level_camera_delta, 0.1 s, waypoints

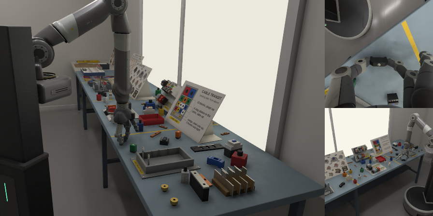R -185 579 1343, 2 100 7, 29 -7 96, 43, tips 0 -35 175, 30 112 167, 0 31 177, -30 112 167. Base. Camera 608, 1 29 96, 100 -3 0

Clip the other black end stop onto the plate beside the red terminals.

R500500500500500500485t500531489i500492505m500454479r500492505 B500500500
